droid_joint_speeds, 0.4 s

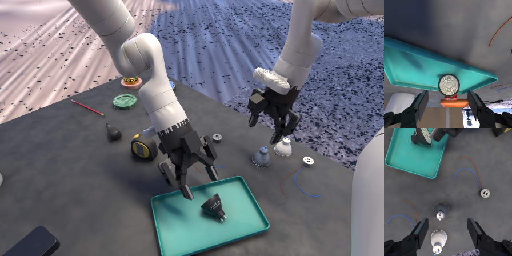R joints -20 58 -60 82 41 72 115, 547 -211 107, -15 11 -98, 40 92 4, 70. L joints 58 46 24 111 -92 51 -40, 333 -148 68, -16 -63 -76, 97 -24 0, 70. Camera 33 -312 516, 65 41 -64, 55 -84 2

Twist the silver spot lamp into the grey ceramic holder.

[0.03, -0.15, 0.14, 0.44, 0.37, -0.40, -0.19, 0.18, 0.03, -0.15, 0.08, 0.00, 0.18, 0.04, -0.19, 0.18]
